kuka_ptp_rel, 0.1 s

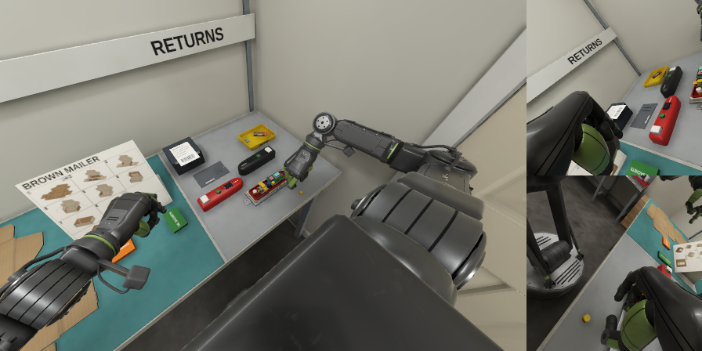R joints -11 69 4 101 106 -85 -89, 307 -384 54, 1 2 -100, -8 100 2, 12, tips 17 28 106, 18 66 108, 6 44 74, -10 40 66, -22 39 59. L joints 45 45 -62 136 23 -52 44, 405 14 181, 34 -35 -88, -63 61 -48, 0, tips 21 -44 80, 17 -47 124, 6 -44 74, -10 -40 66, -22 -38 60. Torso joints 451. Base. Head -39 52. Camera 80 -49 593, 49 -39 -78, -62 -78 0

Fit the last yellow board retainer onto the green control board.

R: PTP_REL {A1 -0.80, A2 -0.74, A3 -0.10, A4 -0.88, A5 -0.70, A6 0.36, A7 -1.40}
R: GRIP(12.3)
L: PTP_REL {A1 -0.02, A2 0.06, A3 0.02, A4 0.04, A5 0.00, A6 0.03, A7 0.01}
